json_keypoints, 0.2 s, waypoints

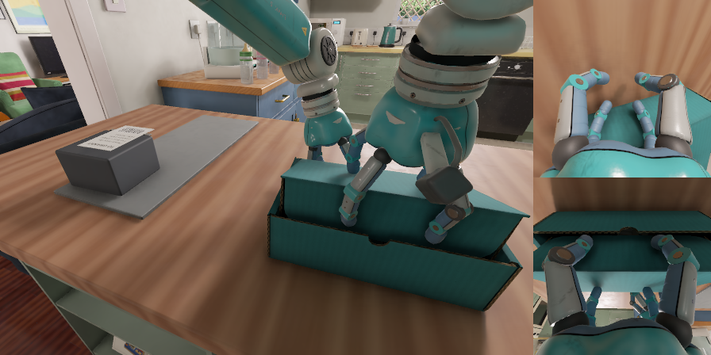R 424 -23 942, 24 0 -97, 66 73 17, 101, tips 0 -57 123, 57 0 124, 0 57 123, -57 0 123. L 581 40 866, 0 -35 -94, 72 -65 24, 50, tips 0 32 123, 32 0 123, 0 -32 123, -32 0 123. Base. Head 20 31. Camera 161 31 1106, 80 29 -52, 34 -94 0
{"right": {"points": [394.4, -23.4, 1058.2, 383.8, -67.2, 931.6, 463.5, 21.5, 952.0], "thumb": [0.0, -57.0, 123.4], "index": [56.7, 0.0, 123.5], "middle": [0.0, 57.4, 122.6], "ring": [-57.1, 0.0, 122.7]}, "left": {"points": [581.7, 82.1, 978.1, 606.5, 17.6, 874.0, 556.2, 62.8, 857.3], "thumb": [0.0, 31.5, 123.1], "index": [31.6, 0.0, 122.8], "middle": [0.0, -31.5, 123.0], "ring": [-31.5, 0.0, 123.2]}, "base": [0.0, 0.0, 0.000], "head": [0.351, 0.548]}

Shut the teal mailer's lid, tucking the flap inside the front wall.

{"right": {"points": [399.1, -22.9, 1052.6, 367.8, -66.8, 930.2, 448.1, 20.0, 935.7], "thumb": [0.0, -59.6, 122.8], "index": [60.8, 0.0, 122.8], "middle": [0.0, 62.5, 122.8], "ring": [-62.2, 0.0, 122.7]}, "left": {"points": [581.8, 82.5, 978.3, 606.7, 17.8, 874.4, 556.0, 62.9, 857.6], "thumb": [0.0, 30.8, 123.1], "index": [30.8, 0.0, 123.0], "middle": [0.0, -31.7, 122.9], "ring": [-32.5, 0.0, 123.4]}, "base": [0.3, 0.0, 0.000]}
